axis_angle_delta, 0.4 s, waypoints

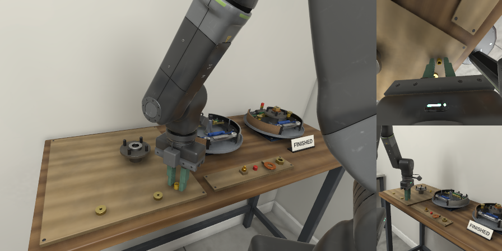R 282 300 19, 0 0 -100, -38 -93 0, 23. Base. Camera -142 242 386, 90 9 -43, 15 -99 9

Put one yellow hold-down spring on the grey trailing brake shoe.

position: 0.0 0.0 0.3; gripper: 0.0
base: 0.0 0.0 0.0
